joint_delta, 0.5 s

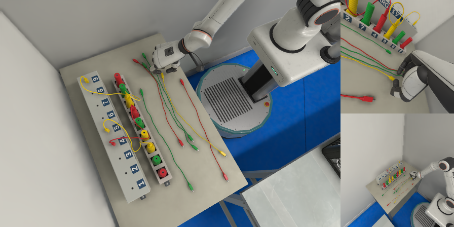R joints 15 34 123 25 -19 -17, 602 -158 35, -1 -11 -99, 96 -29 2, 8, tips 25 46 155, 25 88 157, 9 62 106, -14 57 94, -30 56 84. Torso joints 580. Base. Camera 849 273 891, -20 -25 -95, -89 45 7

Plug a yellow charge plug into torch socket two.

R497545489481461543499t500500500i499500500m500501500r500500500l500500499
